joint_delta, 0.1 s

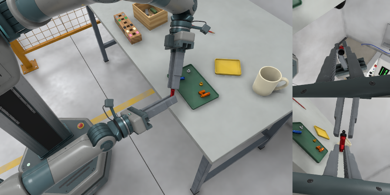R joints 62 -9 -84 75 -132 7 -27, 558 448 152, 16 98 -9, 78 -7 63, 12. L joints 120 14 121 104 -97 -96 137, 536 479 182, 44 -63 -64, 71 -20 68, 24. Torso joints 705. Camera 845 144 771, -47 33 -82, 67 74 -8

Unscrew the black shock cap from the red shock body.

R500500500500500501500488 L502501502499498503443500
